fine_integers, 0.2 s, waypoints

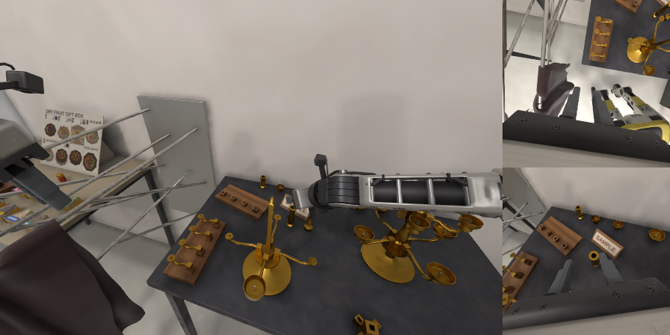R 569 -128 169, 68 21 -70, 30 -95 0, 47. L 335 300 370, 19 -7 -98, -34 -94 0, 24. Base. Head 1 33. Camera 129 2 559, 84 2 -54, 2 -100 0
56919,-12772,16879,-27594,-4230,-11657,4719,33487,29976,37033,30474,-5268,3120,2402,0,0,0,245,5718

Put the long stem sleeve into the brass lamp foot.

60679,-12838,15215,-27418,-4296,-11803,4719,33496,29977,37078,30429,-5449,3106,2402,-44,3,-5,222,5721
